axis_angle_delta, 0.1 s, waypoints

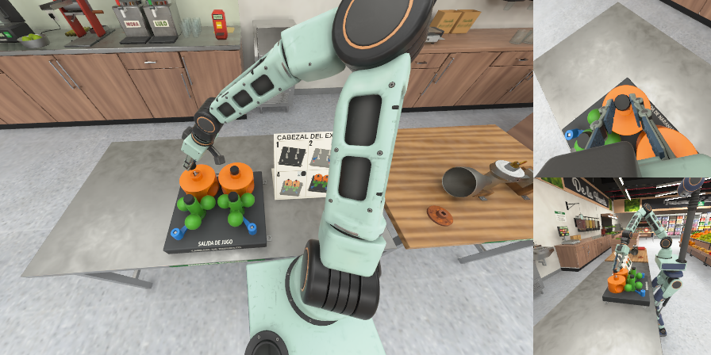R 471 344 183, 28 49 -83, 87 -49 0, 34. Base. Camera -6 125 671, 60 -8 -80, -13 -99 0

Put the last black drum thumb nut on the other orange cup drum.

position: -0.3 -0.3 -1.9; rotation: -0.55 0.83 0.07 0.4; gripper: 0.0
base: 0.0 0.0 0.0
